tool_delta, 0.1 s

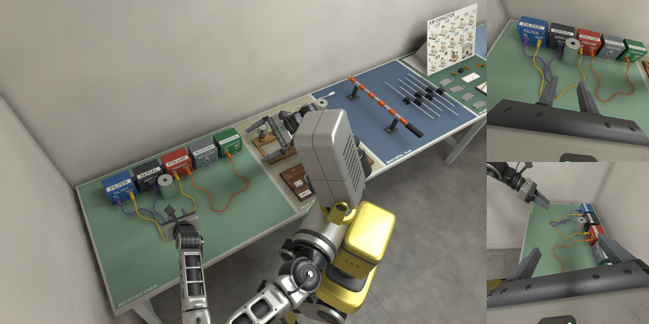R 54 853 742, -84 47 -26, -45 -35 82, 110. L -219 982 535, -34 58 74, 91 0 41, 37. Base. Camera 1156, 1 79 61, 100 -1 0

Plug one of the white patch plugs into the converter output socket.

R500500500500500500500 L501501501500500500500 B500500507
